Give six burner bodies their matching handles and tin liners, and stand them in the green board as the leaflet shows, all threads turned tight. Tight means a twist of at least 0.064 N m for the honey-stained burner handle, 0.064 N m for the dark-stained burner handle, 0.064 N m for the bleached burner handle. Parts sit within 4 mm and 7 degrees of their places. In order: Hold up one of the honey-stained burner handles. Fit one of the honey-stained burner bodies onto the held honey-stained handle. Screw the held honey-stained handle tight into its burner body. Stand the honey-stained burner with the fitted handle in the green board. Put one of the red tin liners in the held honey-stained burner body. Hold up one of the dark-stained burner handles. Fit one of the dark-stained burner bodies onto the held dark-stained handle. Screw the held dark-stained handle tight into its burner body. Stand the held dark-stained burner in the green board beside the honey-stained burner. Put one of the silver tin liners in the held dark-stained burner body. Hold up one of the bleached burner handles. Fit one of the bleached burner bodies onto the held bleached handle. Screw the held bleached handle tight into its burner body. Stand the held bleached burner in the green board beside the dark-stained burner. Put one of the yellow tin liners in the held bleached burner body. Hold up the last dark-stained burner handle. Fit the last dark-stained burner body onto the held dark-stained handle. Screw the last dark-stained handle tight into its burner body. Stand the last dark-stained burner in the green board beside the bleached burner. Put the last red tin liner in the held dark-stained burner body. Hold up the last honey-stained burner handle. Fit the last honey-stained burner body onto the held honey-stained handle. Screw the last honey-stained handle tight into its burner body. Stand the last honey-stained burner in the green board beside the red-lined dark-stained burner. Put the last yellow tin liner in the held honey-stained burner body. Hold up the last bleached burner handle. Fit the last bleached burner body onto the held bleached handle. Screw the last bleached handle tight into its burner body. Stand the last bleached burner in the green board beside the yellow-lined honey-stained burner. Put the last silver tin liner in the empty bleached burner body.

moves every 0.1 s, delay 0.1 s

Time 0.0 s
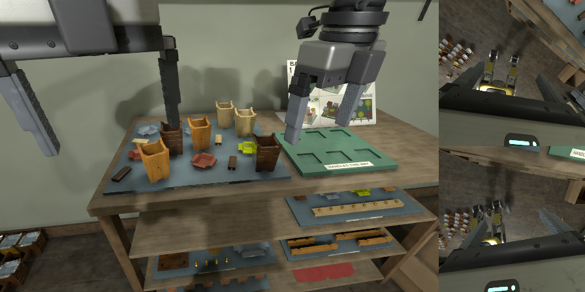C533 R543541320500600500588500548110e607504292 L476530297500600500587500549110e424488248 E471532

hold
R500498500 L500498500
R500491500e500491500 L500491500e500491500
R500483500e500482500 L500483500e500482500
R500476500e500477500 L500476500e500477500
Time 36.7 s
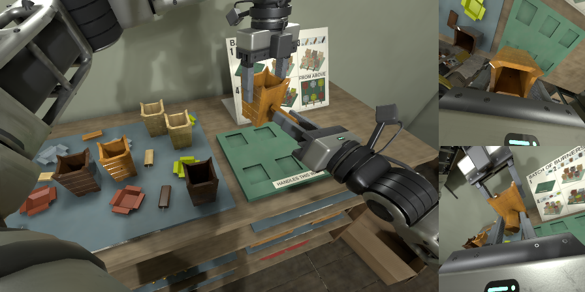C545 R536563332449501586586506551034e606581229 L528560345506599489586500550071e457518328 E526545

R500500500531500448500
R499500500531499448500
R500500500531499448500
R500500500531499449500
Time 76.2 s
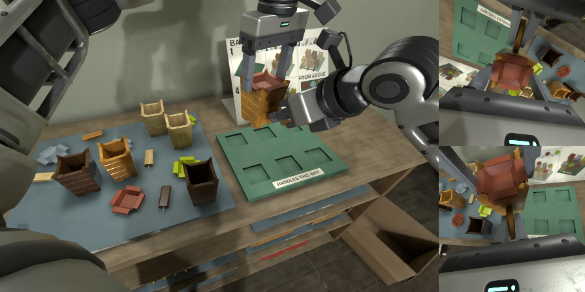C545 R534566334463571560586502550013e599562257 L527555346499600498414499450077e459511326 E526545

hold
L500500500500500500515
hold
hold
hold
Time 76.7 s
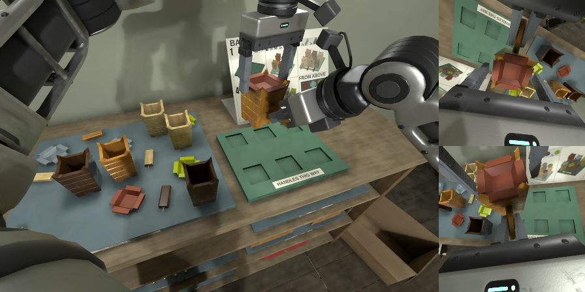C545 R534566334463571560586502550013e599562257 L527555346499600498414499450092e459512326 E526545

L500498500
L499486499
L494475498500501500500
L477478491499502500500
R499501501 L458490484498504500460
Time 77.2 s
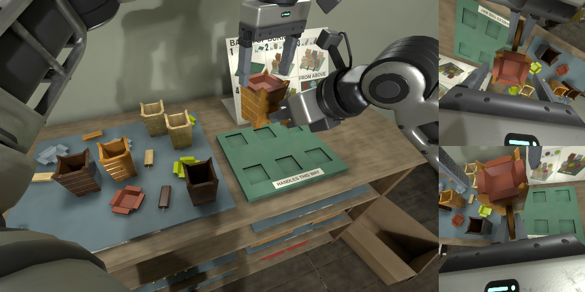C545 R533566334463571560586502550013e599562257 L526549346499600498413499450092e459509325 E526545

R495509508500501500500 L445502480497505500460
R492519517500503500500 L440510478497506500465
R489531525500505500500 L439518477496506500500
R486539530501507500500 L440523477496507500500
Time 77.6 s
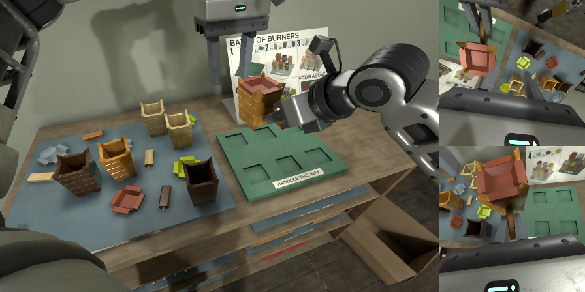C545 R532570338465571560587502549013e596564259 L505548338499600496410498456046e437511324 E526545

R485544533501508499500 L442526477496507500500
R485546533501508499500 L442528477496508500500
R486544530502507500500 L442529477495508500500
R488541526502506500500 L443529477495508500500
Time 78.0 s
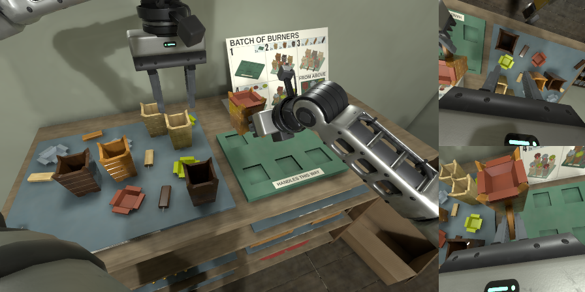C545 R526588352472572564592501539013e585569263 L480559328499600491406496466046e413521315 E526545

R492536518501505500500 L443529478496508500500
R496529510 L443529478496508499500
R499517503 L443528477495508499500
L443528477496508499500
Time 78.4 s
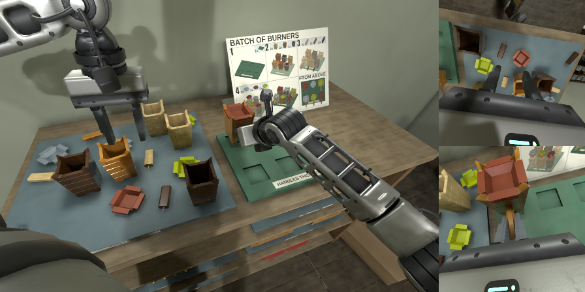C545 R522604360476571566594501533013e575574264 L456571319499599485403496477046e393530296 E526545

L444528478496508500500e477516440
L444528478496508499500e483513439
L444528479496507499500e488497441
L443527478496507499500e493488444
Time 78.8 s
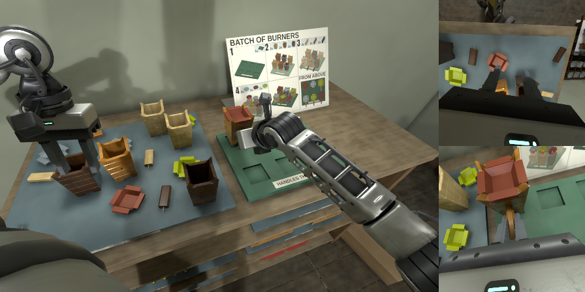C545 R522605360476571567594501533013e575574264 L432583309499598479401497489046e382537269 E526545

L443527478497507499500
L444527479497507499500
L444528479497507499500
L446528480498506499500e503499474
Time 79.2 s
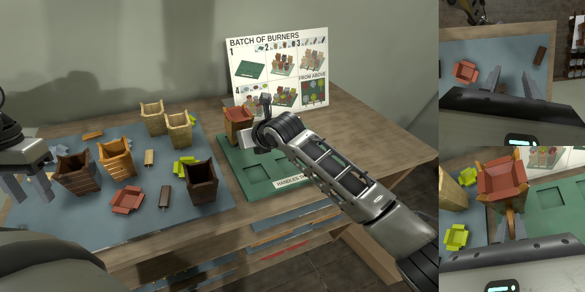C545 R522605360476571567594501533013e575574264 L407595300499597474400499499046e381533248 E526545

L456528483498504500500e502502483
L469525488499503500500e500502492
L484516494e500501497
L495505498500501500500
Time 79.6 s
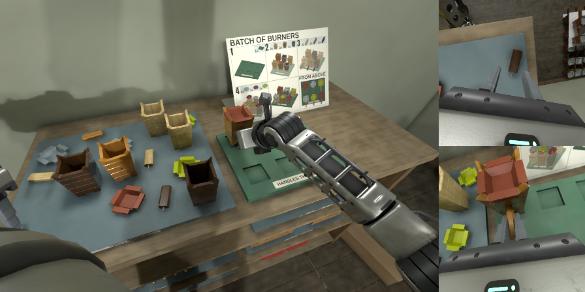C545 R522605360476571567594501533013e575574264 L388607293499596471400500506046e382532240 E526545

L500500500
hold
R500500500
R500503501
R501507501501501501500 L501502500
